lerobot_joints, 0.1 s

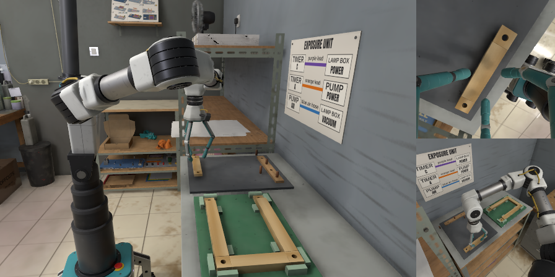R joints 122 46 -115 116 -75 78 74, 430 -132 934, 0 0 -100, -99 16 0, 54, tips 0 -33 200, 29 17 200, -29 17 200. Torso joints 285. Base. Camera 229 -1053 1307, 25 92 -30, 96 -26 1
{"j1.pos": 122.4, "j2.pos": 46.0, "j3.pos": -114.8, "j4.pos": 116.3, "j5.pos": -75.3, "j6.pos": 78.2, "j7.pos": 74.1, "grip.pos": 31, "thumb_x.pos": 0.0, "thumb_y.pos": -33.2, "thumb_z.pos": 199.8, "index_x.pos": 29.0, "index_y.pos": 17.1, "index_z.pos": 200.0, "middle_x.pos": -29.4, "middle_y.pos": 16.7, "middle_z.pos": 199.8, "t1.pos": 285.3, "forward.pos": 0.0, "left.pos": 0.0, "turn_left.pos": 0.0}

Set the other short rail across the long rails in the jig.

{"j1.pos": 121.9, "j2.pos": 46.2, "j3.pos": -115.1, "j4.pos": 116.5, "j5.pos": -75.8, "j6.pos": 77.6, "j7.pos": 74.2, "grip.pos": 31, "thumb_x.pos": 0.0, "thumb_y.pos": -33.7, "thumb_z.pos": 199.4, "index_x.pos": 29.3, "index_y.pos": 17.2, "index_z.pos": 199.9, "middle_x.pos": -29.0, "middle_y.pos": 17.3, "middle_z.pos": 199.8, "t1.pos": 285.3, "forward.pos": 0.0, "left.pos": -0.1, "turn_left.pos": 0.0}
